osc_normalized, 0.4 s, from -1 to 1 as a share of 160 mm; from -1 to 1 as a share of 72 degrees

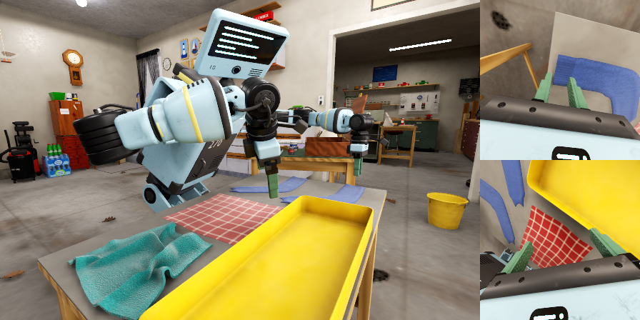R 431 -342 154, -4 40 -92, 51 -78 -36, 110. L 662 178 68, 0 -4 -100, -24 -97 4, 31. Base. Camera 600 -876 302, -41 90 -18, 91 41 -2

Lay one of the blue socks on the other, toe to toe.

[0.092, 0.698, -0.038, 0.029, -0.078, 0.296, -1.00, 0.000, 0.000, 0.000, 0.000, 0.000, 0.000, 0.44, 0.000, 0.000, 0.000]
